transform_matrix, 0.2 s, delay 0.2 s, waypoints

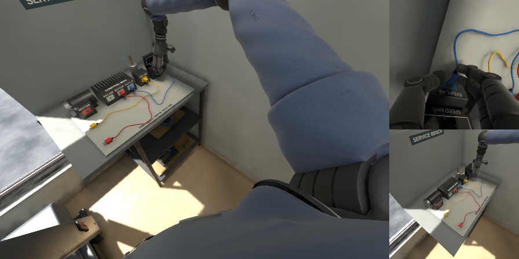R 1013 -175 68, -6 16 -99, -70 70 16, 8, tips 0 -16 174, 15 13 176, -15 16 179. Base. Camera 128 -33 598, 56 -23 -79, -38 -92 0
matrix: -0.711 -0.700 -0.063 1.013 -0.700 0.697 0.158 -0.175 -0.067 0.157 -0.985 0.068; gripper: 0.008; thumb: 0.000 -0.016 0.174; index: 0.015 0.013 0.176; middle: -0.015 0.016 0.179
base: 0.000 0.000 0.000

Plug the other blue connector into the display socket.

matrix: -0.711 -0.700 -0.063 1.016 -0.700 0.697 0.158 -0.173 -0.067 0.156 -0.985 0.066; gripper: 0.000; thumb: 0.000 0.012 0.159; index: 0.015 -0.007 0.166; middle: -0.015 -0.012 0.165
base: 0.000 0.000 0.001
